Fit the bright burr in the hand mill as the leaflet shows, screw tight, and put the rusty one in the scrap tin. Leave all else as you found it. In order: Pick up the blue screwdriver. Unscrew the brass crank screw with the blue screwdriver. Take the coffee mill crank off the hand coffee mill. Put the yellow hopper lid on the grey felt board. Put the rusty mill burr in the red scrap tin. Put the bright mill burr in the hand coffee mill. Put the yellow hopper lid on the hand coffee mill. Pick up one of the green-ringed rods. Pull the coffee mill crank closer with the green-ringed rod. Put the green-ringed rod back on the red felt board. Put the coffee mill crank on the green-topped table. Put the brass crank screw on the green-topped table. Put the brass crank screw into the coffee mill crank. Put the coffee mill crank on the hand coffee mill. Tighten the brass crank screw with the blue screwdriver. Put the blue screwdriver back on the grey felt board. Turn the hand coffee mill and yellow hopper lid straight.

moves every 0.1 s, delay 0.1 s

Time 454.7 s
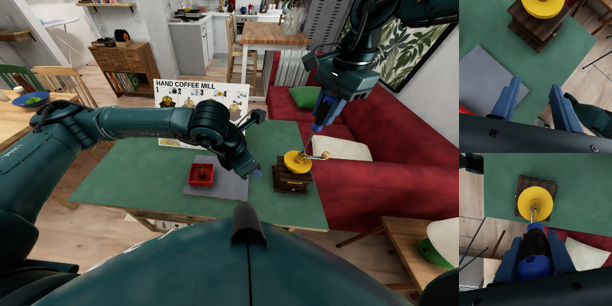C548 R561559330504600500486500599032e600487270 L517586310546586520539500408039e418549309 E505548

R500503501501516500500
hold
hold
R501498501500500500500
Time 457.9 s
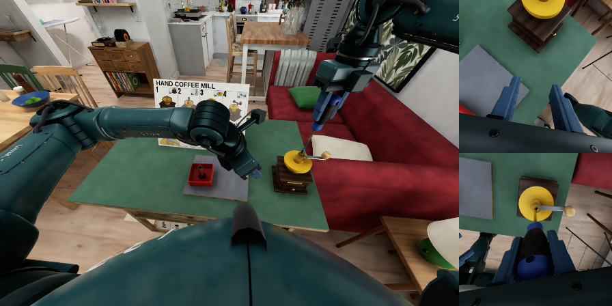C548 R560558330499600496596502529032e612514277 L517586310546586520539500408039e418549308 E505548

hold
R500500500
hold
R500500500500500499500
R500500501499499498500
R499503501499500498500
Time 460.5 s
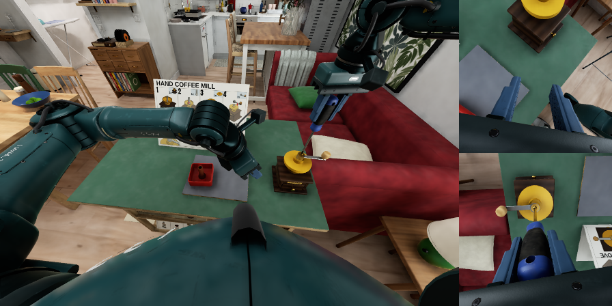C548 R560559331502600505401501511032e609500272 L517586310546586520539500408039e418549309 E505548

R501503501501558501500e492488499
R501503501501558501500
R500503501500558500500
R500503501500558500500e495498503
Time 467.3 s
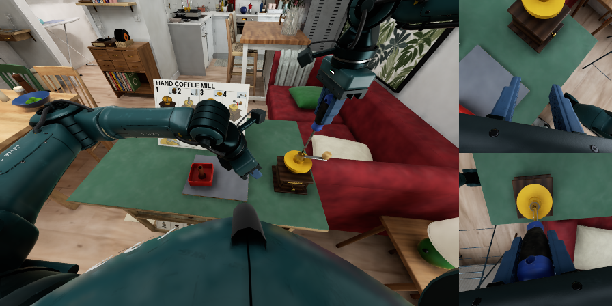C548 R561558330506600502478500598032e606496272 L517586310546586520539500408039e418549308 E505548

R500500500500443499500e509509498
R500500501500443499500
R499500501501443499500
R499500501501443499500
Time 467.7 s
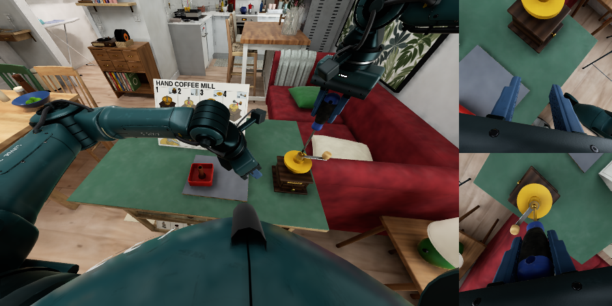C548 R561558330504600507413500550032e610500271 L517586310546586520539500408039e418549308 E505548

R499500500500443499500e506509500
R499500500500443498500
R499500500501443499500
R499500499501443499500
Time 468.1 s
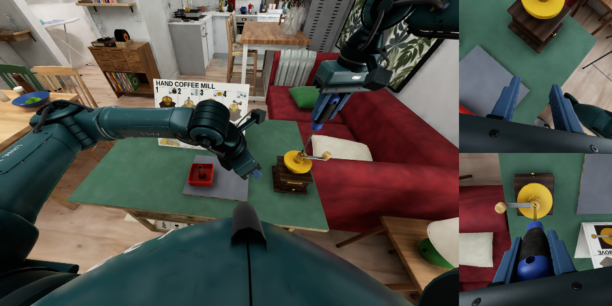C548 R560558331499600508405502469032e613505271 L517586310546586520539500408039e418549308 E505548

R500500499500443499500e503508502
R499500500500443498500
R499500500500443499500
R499500499501443499500
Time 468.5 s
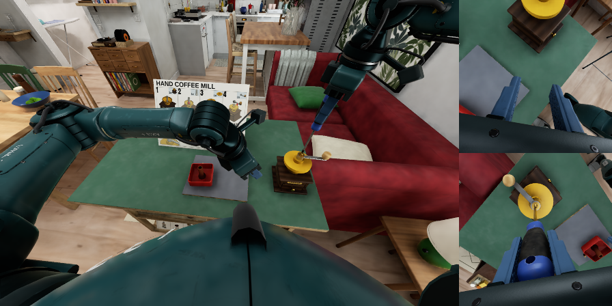C548 R560558330495600505459502409032e614509273 L517587310546586520539500408039e418549308 E505548

R500500499501443499500e499506504
R500500499500442499500
R500500499500442499500
R500500499500443499500e497505506
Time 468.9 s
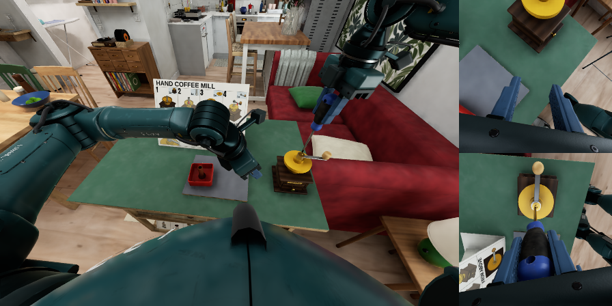C548 R560558330494600499540502408032e613512275 L517586310546586520539500408039e418549308 E505548

R501500499501443498500
R500500499501443498500
R501500499500443499500e497503505
R501500500500443499500
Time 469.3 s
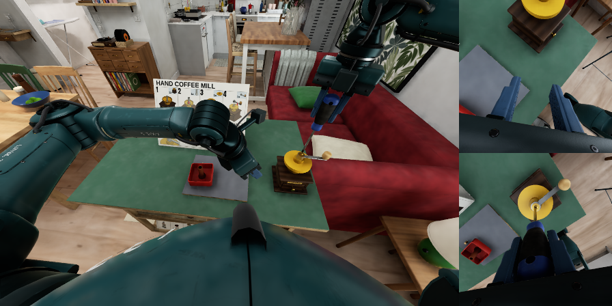C548 R560558330497600496595501468032e612514277 L517586310546586520539500408039e418549308 E505548

R501500500500446499500
R500500500500465499500
hold
hold
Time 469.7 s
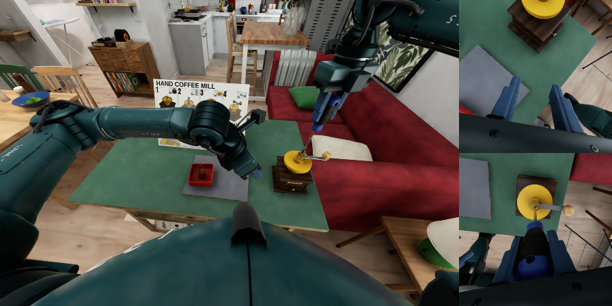C548 R560558330501600495596500529032e611515279 L517587310546586520539500408039e418549308 E505548

hold
R500499500499500500500
R500500501498500500500
R500503501498500500500
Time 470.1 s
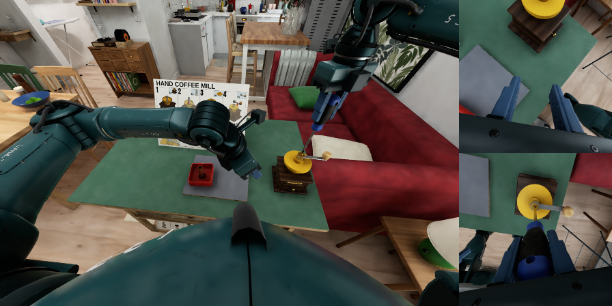C548 R560558330501600494596501529032e611515279 L517587310546586520539500408039e418549308 E505548

R501507501499504500500
R500505500500523500500
R500503500500544501500e503496495
R499503500499555501500
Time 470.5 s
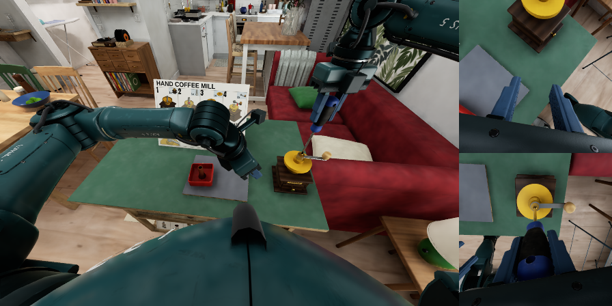C548 R560559330499600493600501498032e611515279 L517586310546586520539500408039e418549308 E505548

R499503501499557501500
R499502501499558501500
R499502501500558501500e505495492
R499502501500558501500
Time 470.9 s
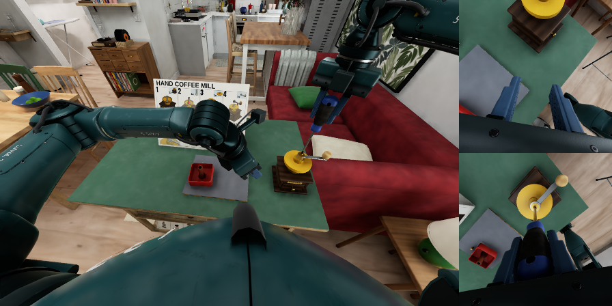C548 R560559330494600496566501425032e613513276 L517586310546586520539500408039e418549308 E505548

R499502502500558501500
R499502502500558501500e503493493
R499502502500557501500
R499502502501557501500
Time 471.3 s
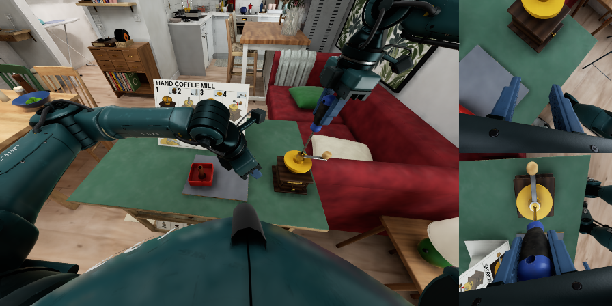C548 R560559330493600501488500401032e614510274 L517586310546586520539500408039e418549308 E505548

R500502502501558501500e501492494
R500502503501558501500
R501502503501558501500
R501502502501558501500e497489497
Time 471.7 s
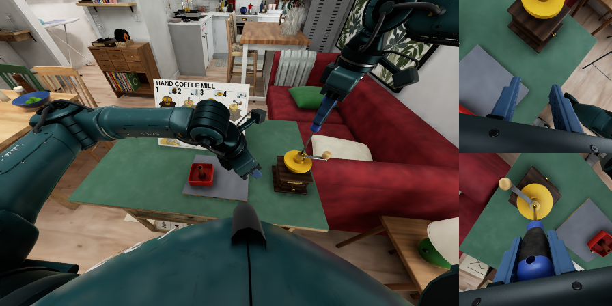C548 R560559331496600506418501442032e613507272 L517586310546586520539500408039e418549309 E505548

R501502501501558500500
R501502501500558500500
R501502501500558500500
R501502501500557501500e491488501
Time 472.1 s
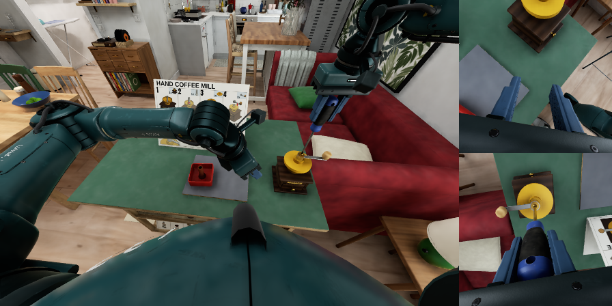C548 R561560331503600507402501522032e611502272 L517587310546586520539500408039e418549308 E505548

R501502500501557500500
R500502500501558500500
R500502501500558500500
R501502501500558501500e490489501
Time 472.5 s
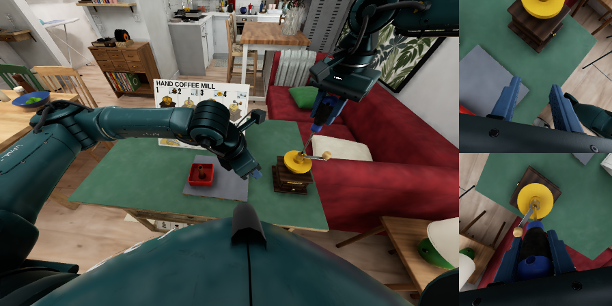C548 R561560331507600502451502587032e606497273 L517586310546586520539500408039e418549308 E505548

R501501500501554501500
R500498500501534500500
R500495501501509500500
R500494502501479500500
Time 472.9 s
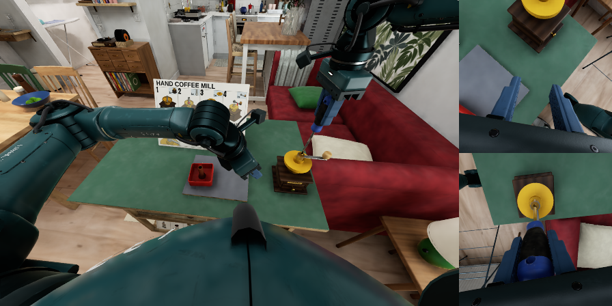C548 R561559330507600498498502600032e604494273 L517586310546586520539500408039e418549308 E505548

R500496501502456500500
R500499501501445499500
R500500501500443499500e509509498
R499500501500443499500
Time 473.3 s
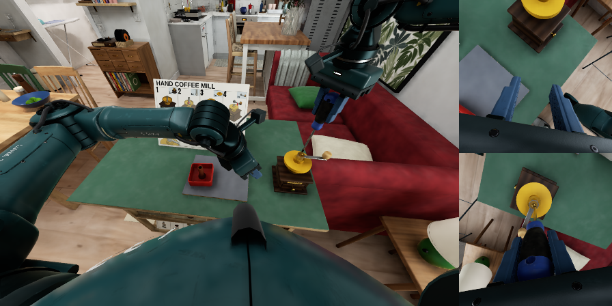C548 R561558331506600505432501574032e607498272 L517586310546586520539500408039e418549308 E505548

R498500501500443500500
R499500500501443500500
R499500500501443500500e509510497
R499500500501443500500
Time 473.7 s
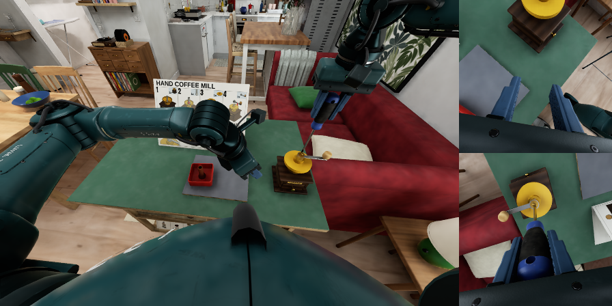C548 R560558331501600508400501500032e611503271 L517586310546586520539500408039e418549308 E505548

R499500500500443499500
R499500500500443499500
R499500499500443500500e503508502
R499500499501443500500
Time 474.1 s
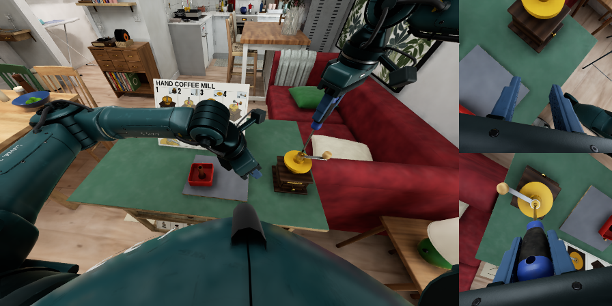C548 R560558331495600506433501426032e613507272 L517586310546586520539500408039e418549308 E505548

R499500499501443500500
R500500499501443499500
R500500499500443499500e498506505
R500500499500443500500
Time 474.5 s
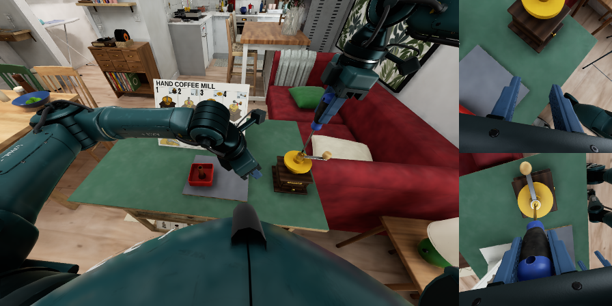C548 R560558330492600501510501400032e614511274 L517586310546586520539500408039e418549308 E505548

R500500499500443500500
R500500499501442499500e496504507
R501500499501442499500
R501500499501443500500
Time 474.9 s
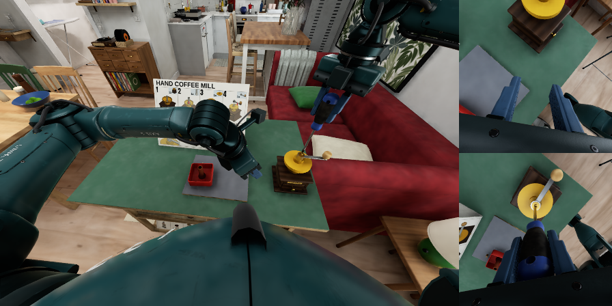C548 R560558330495600495581501441032e612513277 L517586310546586520539500408039e418549308 E505548

R501500499500443500500
R501500500500443499500e495502506
R500500500500446499500
R500500500501466500500
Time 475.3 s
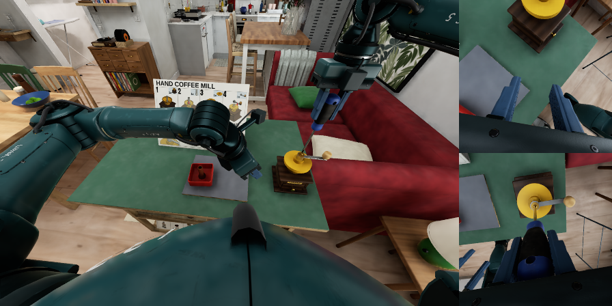C548 R560558330500600492598501518032e610515279 L517586310546586520539500408039e418549308 E505548

R501500500500487500500
R501499500500498500500
hold
R499500499
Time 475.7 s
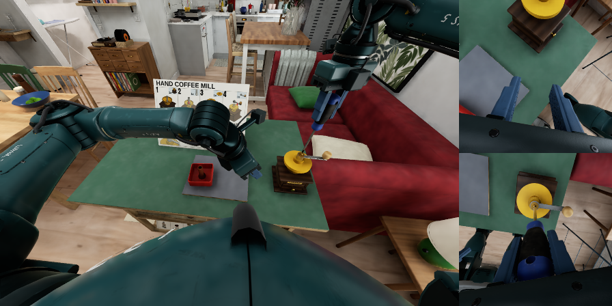C548 R561558330501600492596501529032e610515280 L517586310546586520539500408039e418549308 E505548

R500503498
R501505497
R501506497
R500506498500503500500
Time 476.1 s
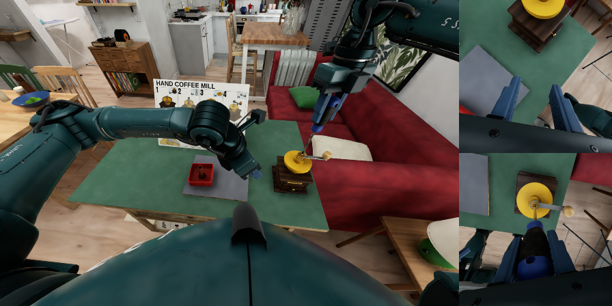C548 R561559329501600493596501529032e611516279 L517586310546586520539500408039e418549308 E505548

R500507499499519500500
R500508500498537501500
R499506500498546501500
R499506500499548501500
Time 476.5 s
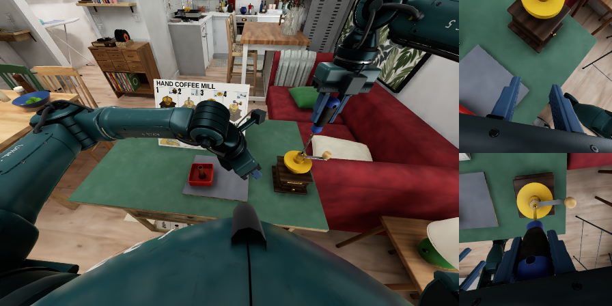C548 R560560329497600494599502486032e612516278 L517587310546586520539500408039e418549309 E505548

R499506500499548501500
R500506501499548502500
R500506501499548502500
R499505501499548502500
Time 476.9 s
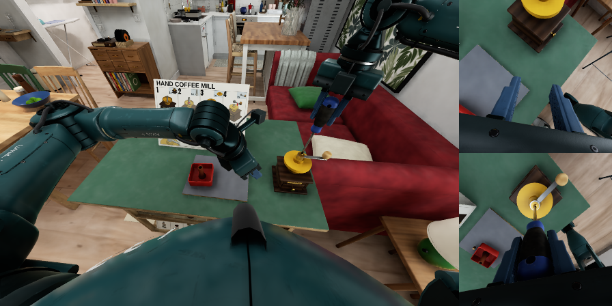C548 R560560329492600497567503426032e614516276 L517586310546586520539500408039e418549309 E505548

R499505501499548502500
R499506502499548502500
R499506502499549502500
R500505502499549502500
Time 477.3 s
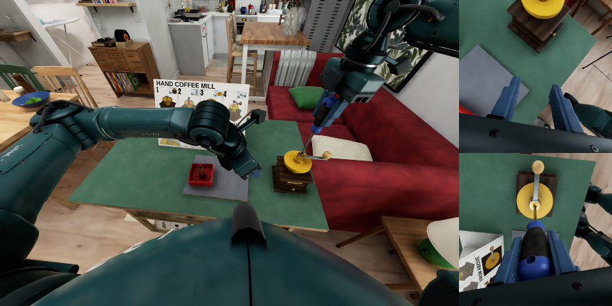C548 R560560330491600503504503400032e616515274 L517586310546586520539500408039e418549309 E505548

R500505502500548502500
R500506502500548502500
R500506502500548501500
R501506502499548501500
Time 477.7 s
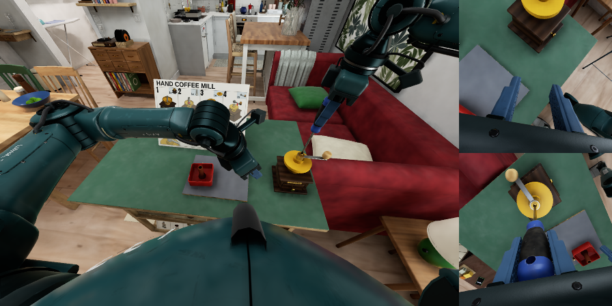C548 R560560330494599508439503421032e616514273 L517586310546586520539500408039e418549309 E505548

R501505502499548502500
R502505501500549502500
R501506501500549501500
R501506501500548501500
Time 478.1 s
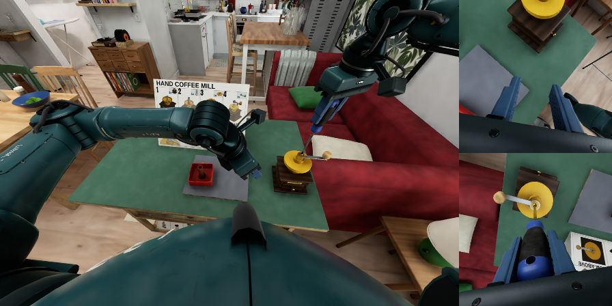C548 R561560330499599511402501479032e615512273 L517586310546586520539500408039e418549309 E505548

R501505501499548501500
R502506501499548501500
R501506500499548501500
R501505500500548501500
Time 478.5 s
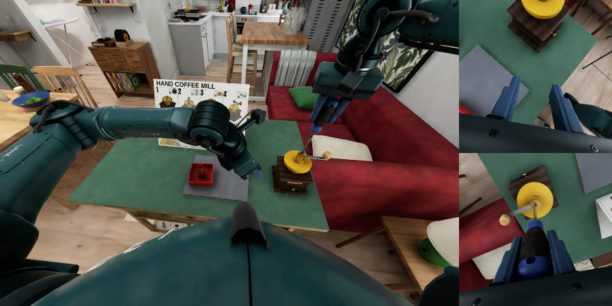C548 R561560330505599509411500546032e613510274 L517586310546586520539500408039e418549309 E505548

R501505500500549501500
R501506500499549501500
R501506500499548501500
R501505500500548501500
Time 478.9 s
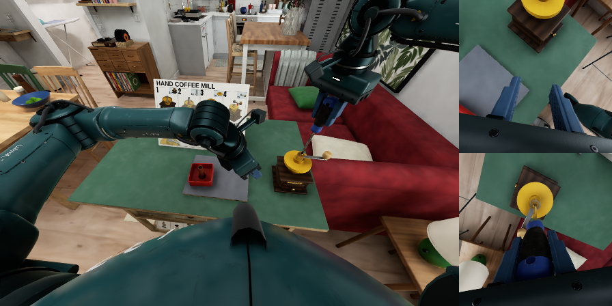C548 R561560330509600504461500592032e611508276 L517586310546586520539500408039e418549309 E505548

R501505500500543501500
R501505500500526501500
R501505500500509500500
hold
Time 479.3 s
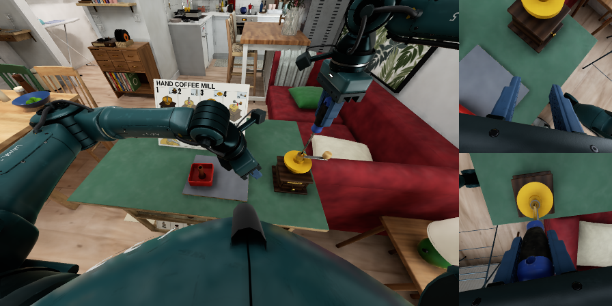C548 R561560329509600501500499600032e610507276 L517586310546586520539500408039e418549309 E505548

hold
R501497501
R501495501500496500500
R500495501500477499500
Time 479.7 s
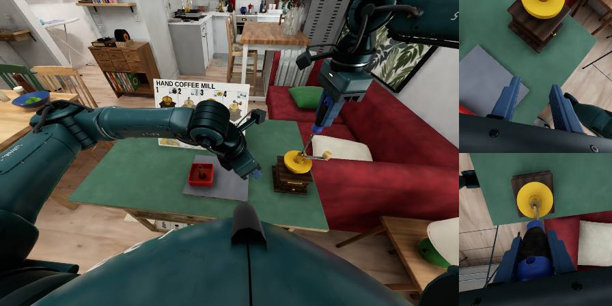C548 R561559329508600501498499600032e610507276 L517586310546586520539500408039e418549308 E505548

R500498501501456498500
R500500501501445498500
R500500501501443499500
R499500501501443499500e507506495
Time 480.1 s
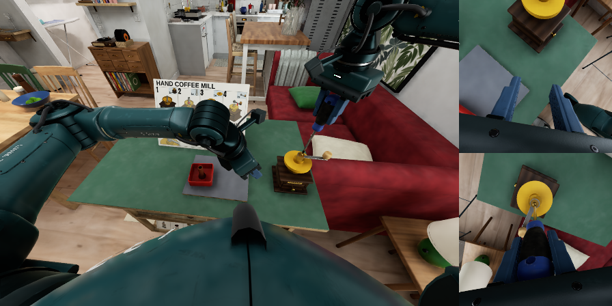C548 R561558330507599508433499574032e612510275 L517586310546586520539500408039e418549308 E505548

R499500501501443498500
R498500501502443498500
R498500501501443499500
R499499500501443498500e506507496
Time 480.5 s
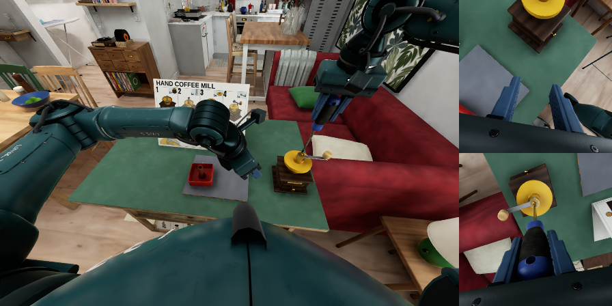C548 R561558330501599512400501500032e615513273 L517586310546586520539500408039e418549308 E505548

R499500500501443498500
R498500500501443499500
R498500500501443499500
R499500499502443498500e502505500
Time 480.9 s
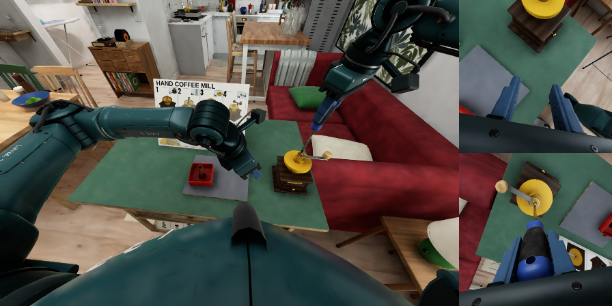C548 R560558330492599511433503426032e617517273 L517586310546586520539500408039e418549308 E505548

R500500498502443498500
R500500498501443498500
R500500499501442498500
R499500499501442498500e495503507
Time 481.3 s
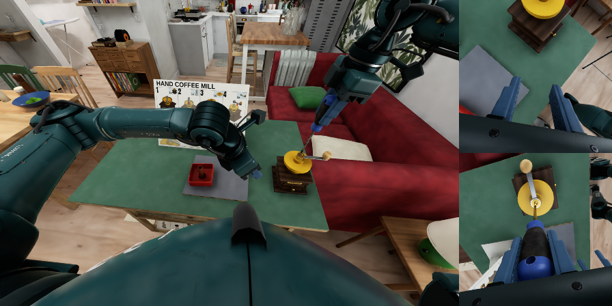C548 R560559330489599504510505401032e617520274 L517587310546586520539500408039e418549308 E505548

R499500498501443498500
R500499498501443498500
R501500499501443498500
R501501499501443498500e493501508
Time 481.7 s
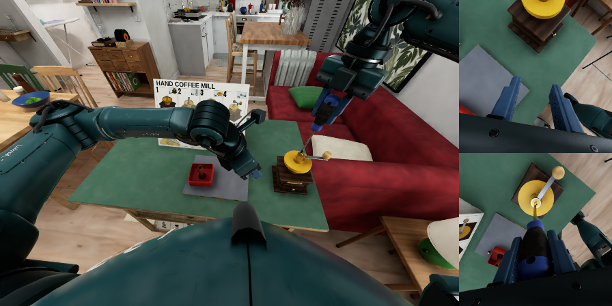C548 R560558329491600496580505440032e614521277 L517586310546586520539500408039e418549308 E505548

R501500499501443498500
R501500499501443498500
R501500500501446498500
R501500500500466499500
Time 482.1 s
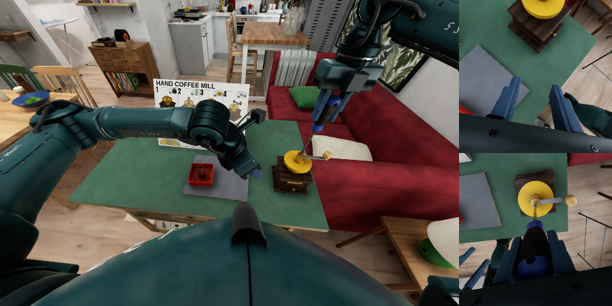C548 R560558329499600492598503518032e612522280 L517586310546586520539500408039e418549308 E505548

R501500500500487500500
R500500500
hold
R500500500500500500500
R500502502499500499500
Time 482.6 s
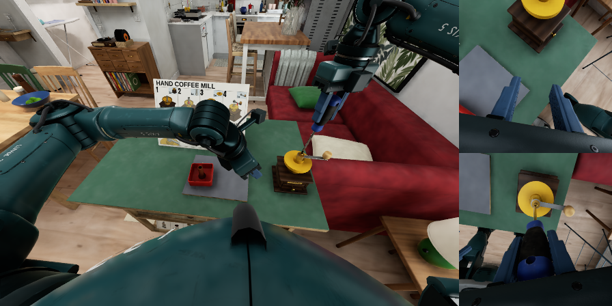C548 R561558329500600492596503529032e611522281 L517586310546586520539500408039e418549308 E505548

R500504503498500498500
R499506503498500498500
R500506501499503499500
R500508500500519500500
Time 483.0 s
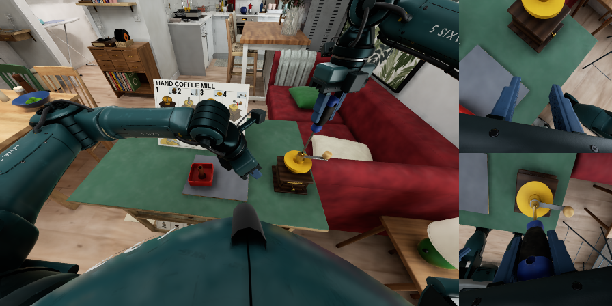C548 R560559330502599490596501529032e610522282 L517586310546586520539500408039e418549308 E505548

R500507500500537501500
R499507500499546501500
R499505501499548501500
R499506501499548500500
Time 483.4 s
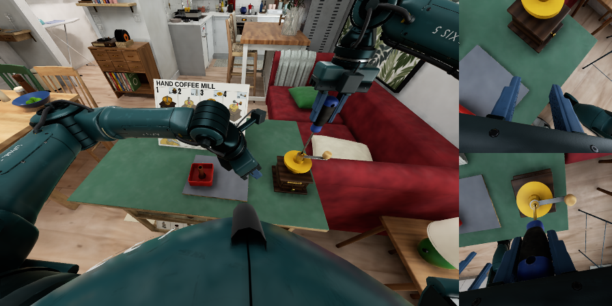C548 R560560330497600491597501477032e612523281 L517586310546586520539500408039e418549308 E505548

R499506501499548501500
R499505501500548501500
R499505501500549501500
R499506502500549501500
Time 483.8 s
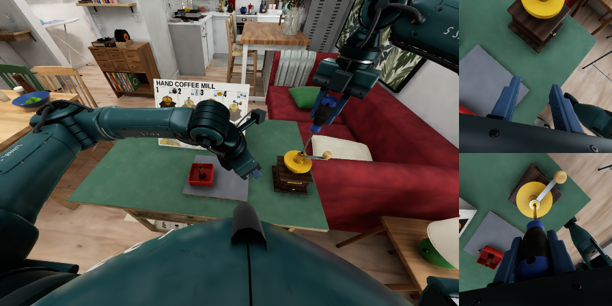C548 R560560330492600495560501420032e614522278 L517586310546586520539500408039e418549309 E505548

R499506502500548501500
R500505502500548501500
R500505502500548501500
R500505503500548501500
